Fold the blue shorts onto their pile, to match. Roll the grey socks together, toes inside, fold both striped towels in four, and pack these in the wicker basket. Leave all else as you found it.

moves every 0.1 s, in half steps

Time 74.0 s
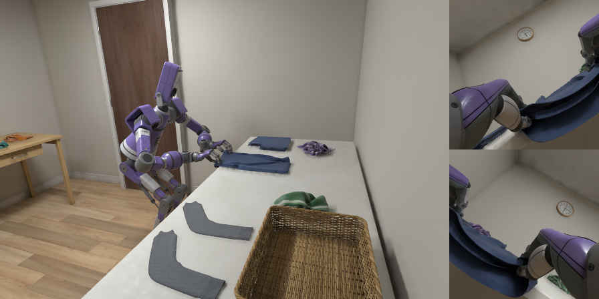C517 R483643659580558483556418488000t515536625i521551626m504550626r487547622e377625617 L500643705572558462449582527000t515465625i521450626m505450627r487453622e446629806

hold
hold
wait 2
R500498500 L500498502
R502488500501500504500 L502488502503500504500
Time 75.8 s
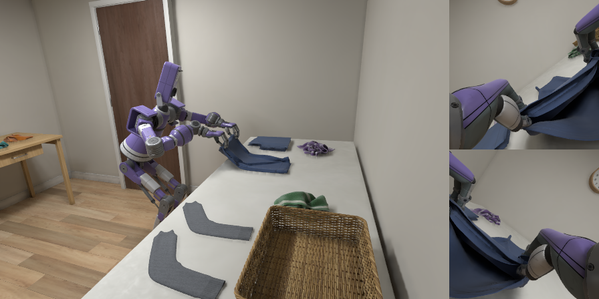C517 R495615654545589490587454482000t516536625i521551626m506550626r487547622e397600612 L512615702540589478422546542000t515465625i521450626m505450626r487453622e467604796

R542456482507502525500 L545458488512498522500
R540464483504502524500 L543464488512500520500
R536472483504500520500 L537470489509500519500
R528478487503500516500 L529478493506498513500
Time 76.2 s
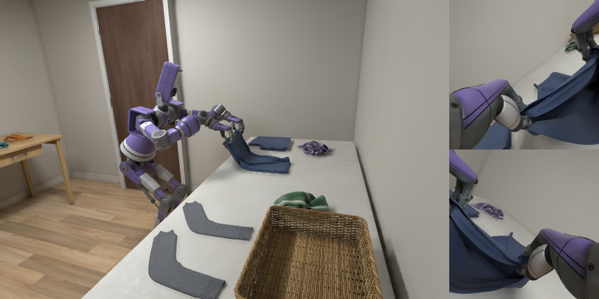C517 R502608651530595494593469481000t516536625i521551626m506550626r487547622e406591615 L519608699526595486416530545000t515465625i521450626m505450626r487453622e472595787

R520484488502502510500 L524484496506498509500
L514494499
R505498495500502502500
R501502496
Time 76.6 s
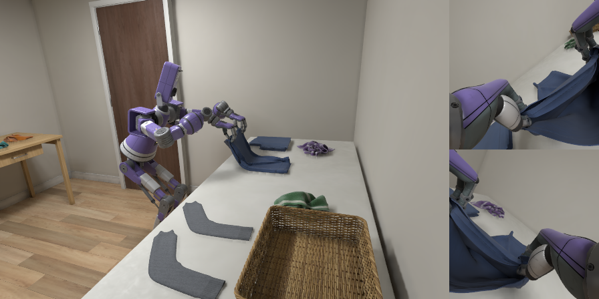C517 R504605650526597495595474480000t516536625i521551626m506550626r487547622e409589617 L522606698522597488415525546000t515465625i521450626m505450626r487453622e473593784

hold
R499504496498500500500
hold
hold
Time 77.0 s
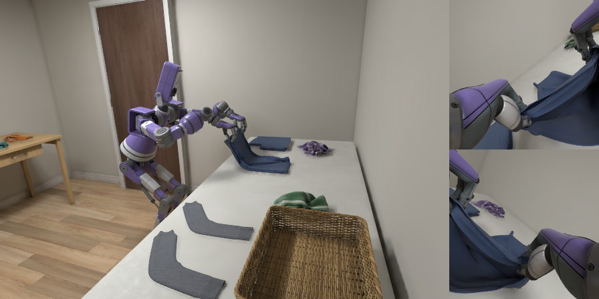C517 R504605651525597495595474481000t516536625i521551626m506550626r487547622e409589617 L522606698523597488415526546000t515465625i521450626m505450626r487453622e473593784

hold
hold
R513502492500502502500 L514502498500498502500
R526500487501502506500 L529500493503498506500
R543498482502502510500 L544498486506500509500
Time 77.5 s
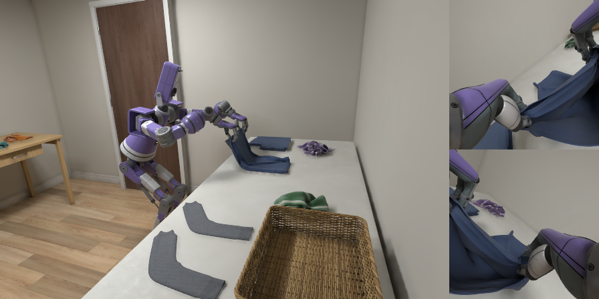C517 R508605649523597496595477480000t516536625i521551626m506550626r487547622e411588618 L525605697520597489414523546000t515465625i521450626m505450626r487453622e473592782

R555498480502500514500 L556498482506500511500
R561498479502500514500 L559498479506498513500
R561496479502502514500 L561498479508498513500
R555496480502502512500 L557498479508498511500
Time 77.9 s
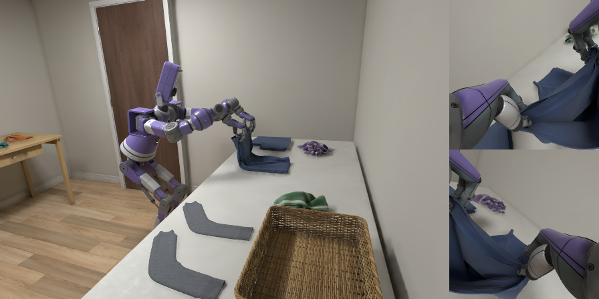C517 R519604646512599498597487480000t516536625i521551626m506550626r487547622e421584626 L536604693511599494412512547000t515465625i521450626m505450626r487453622e475587770

R548498483502502510500 L548500483506500509500
R538500487499500508500 L536500487503500508500
R525500491499500506500 L525500491503498504500
R513500496 L515500495
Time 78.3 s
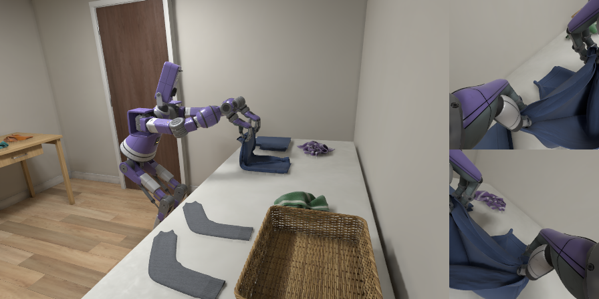C517 R526604643507600499598493480000t516536625i521551626m506550626r487547622e428580635 L543604690506600497412507547000t515465625i521450626m505450626r487453622e474582760

hold
hold
R500500498
hold
L498500500
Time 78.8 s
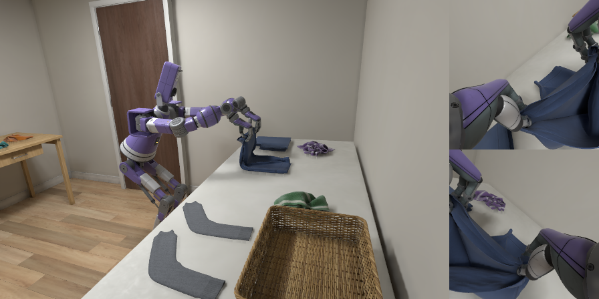C517 R526604643507600498598493480000t516536625i521551626m506550626r487547622e428580636 L543604690506600497412507546000t515465625i521450626m505450626r487453622e474581759

R496500501 L496500501 B501500500
R494500503 L494500503 B503500500
R492500503 L494500503 B504500500
R492500503e492496489 L492500503 B505500500
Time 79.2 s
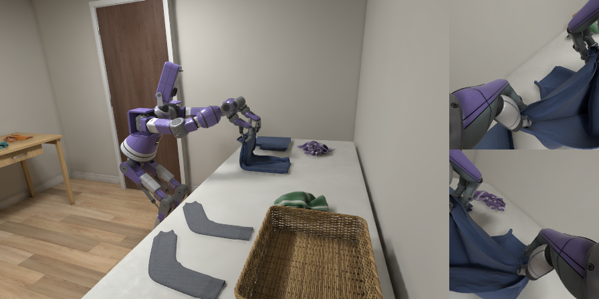C517 R526604643507600498598493480000t516536625i521551626m506550626r487547622e429580634 L543604690506600497412507546000t515465625i521450626m505450626r487453622e475582760

R489500504 L489500504e502500514 B506500500
R485498505 L485500507e503498518 B508500500
R485500505 L485498505 B508500500
R483500505 L483500507 B509500500
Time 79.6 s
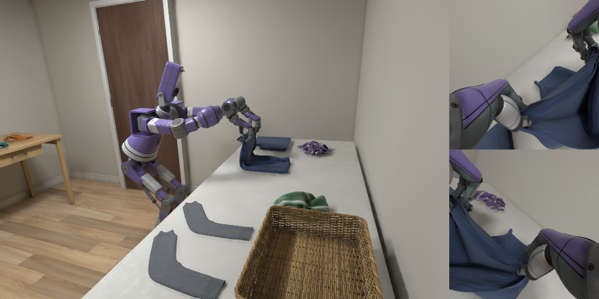C517 R526604643507600498598493480000t516536625i521551626m506550626r487547622e429580631 L543604690506600497412507546000t515465625i521450626m505450626r487453622e479582762

R479500506 L481500507 B510500500
R477498508 L479500508 B512500500
R477500508 L477502508 B513500500
R477500508 L475502509 B513500500
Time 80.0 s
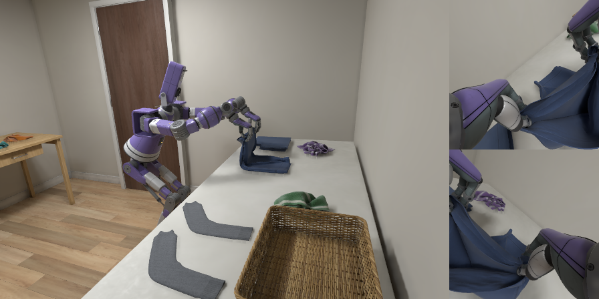C517 R526604643507600498598493480000t516536625i521551626m506550626r487547622e431581626 L543604690506600497412507546000t515465625i521450626m505450626r487453622e483584764

R473500509 L474500511 B513500500
R470500512 L472496511 B515500500
R472502511 L472498511 B516500500
R471500509 L472502511 B517500500
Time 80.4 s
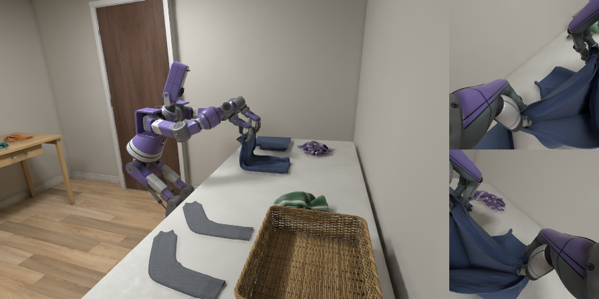C517 R526604643507600498598493480000t516536625i521551626m506550626r487547622e433583620 L543604690507600497412507546000t515465625i521450626m505450626r487453622e489586767

R470500512 L470502512 B516500500
R468498512 L468498512 B516500501
R466500512 L466498512 B517500501
R466500512 L466500512 B518500500
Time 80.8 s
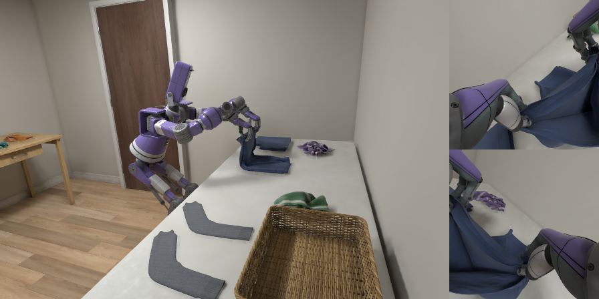C517 R526604644507600498598492480000t516536625i521551626m506550626r487547622e436584615 L543604691507600497412508546000t515465625i521450626m505450626r487453622e495587769

R468502512 L468502512 B518500500
R467500510 L468500512 B518500500
R466498512e483494485 L466498512 B518500500
R466500512 L466500512e498498521 B518500500
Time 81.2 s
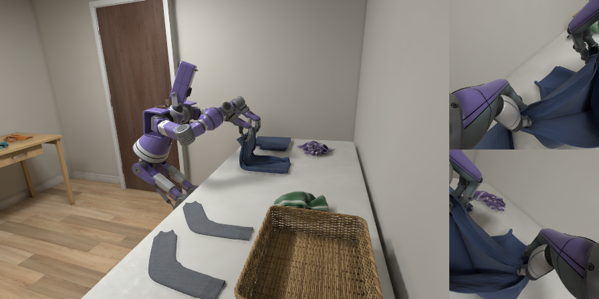C517 R526604643507600498598492480000t516536625i521551626m506550626r487547622e440584609 L543604691507600497412507546000t515465625i521450626m505450626r487453622e501589771

R466500512 L466500512 B518500500
R466498512 L466498514 B518500500
R470500512 L470502512 B517500500
R468498512 L468500512 B517500500
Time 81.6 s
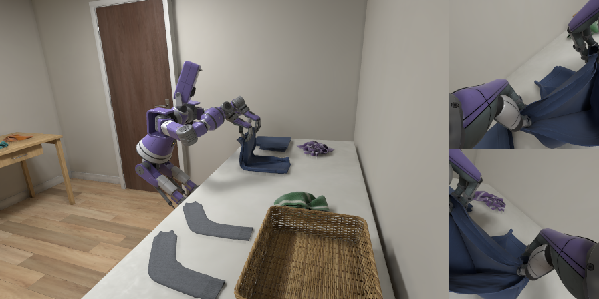C517 R526604644507600498598492480000t516536625i521551626m506550626r487547622e444584604 L543604691507600497412507546000t515465625i521450626m505450626r487453622e507589772

R468500512 L470500512 B517500500
R469500510 L472500511 B516500500
R471500509 L472498511 B515500500
R473500509 L471498509 B514500500
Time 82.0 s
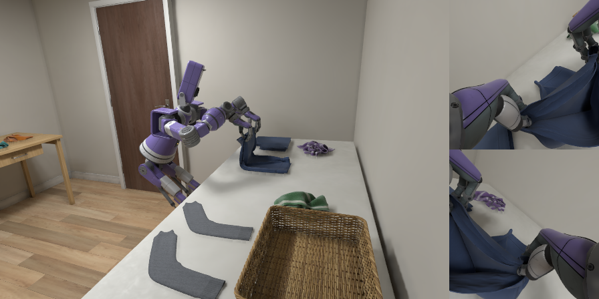C517 R526604643507600498598492480000t516536625i521551626m506550626r487547622e447585600 L543604691506600497412507546000t515465625i521450626m505450626r487453622e513590772

R474500511 L473500509 B514500500
R474500511 L475500511 B513500500
R477500508 L477500510 B513500500
R479500506 L479500508 B512500500
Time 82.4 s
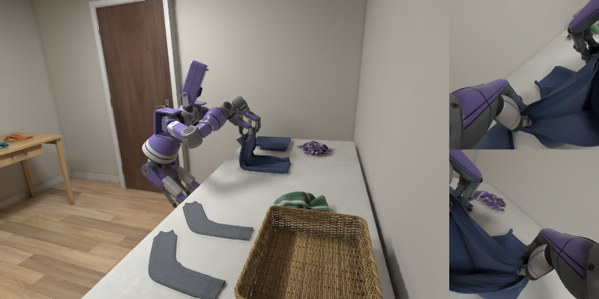C517 R526604644507600498598493480000t516536625i521551626m506550626r487547622e451585597 L543604691506600497412507546000t515465625i521450626m505450626r487453622e518590772

R481498506 L481500506 B510500501
R483500507 L483500505 B509500501
R483498507 L483498507 B508500500
R487500504 L487500506 B507500499
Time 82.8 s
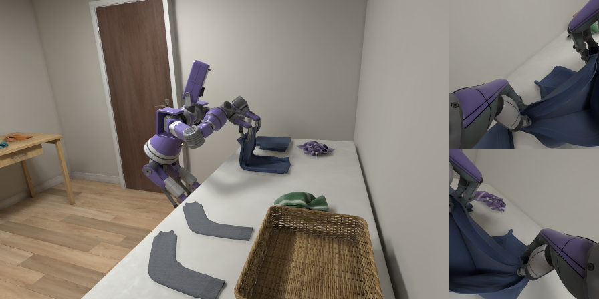C517 R526604644507600498598493480000t516536625i521551626m506550626r487547622e453585595 L543604691506600497412507546000t515465625i521450626m505450626r487453622e521590772

R491500504 L489500504 B506500500
R491500504 L491500504 B505500500
R492500501 L494500503 B504500500
R494500501 L496500503
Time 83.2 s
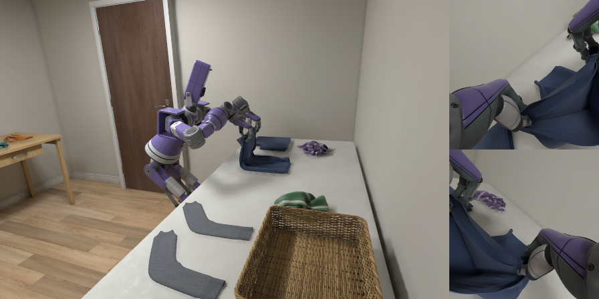C517 R526604644507600498598493480000t516536625i521551626m506550626r487547622e455585594 L543604691506600497412507546000t515465625i521450626m505450626r487453622e523590772

hold
L498498500
hold
hold
hold
